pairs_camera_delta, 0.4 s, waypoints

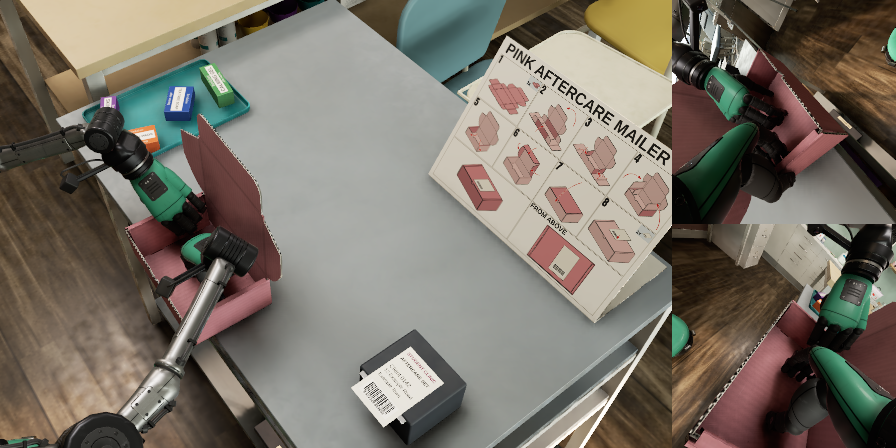R -222 103 1278, 2 63 78, -58 -63 52, 61, tips 15 9 125, 20 86 126, 4 85 125, -13 85 121, -27 88 110. L -281 -8 1338, 20 30 93, -61 -71 36, 13, tips 15 -31 123, 20 -59 122, 4 -59 121, -12 -59 120, -28 -65 109. Base. Camera 1895, 0 -63 -78

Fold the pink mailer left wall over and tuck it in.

R: position x=+2 y=+10 z=+10 rotation rx=-2.1 ry=+0.3 rz=-0.3 grip=+1 thumb thumb_x=+0 thumb_y=+0 thumb_z=+0 index index_x=-1 index_y=-2 index_z=+0 middle middle_x=+1 middle_y=+4 middle_z=+2 ring ring_x=+0 ring_y=+0 ring_z=+0 | L: position x=-1 y=+0 z=+7 rotation rx=-15.2 ry=+11.2 rz=-0.7 grip=-13 thumb thumb_x=+5 thumb_y=-37 thumb_z=-18 index index_x=+0 index_y=+12 index_z=-5 middle middle_x=+0 middle_y=+4 middle_z=+0 ring ring_x=+0 ring_y=-1 ring_z=+1 little little_x=+0 little_y=+0 little_z=+0 | base forward=-1 left=+0 turn_left=+0.0
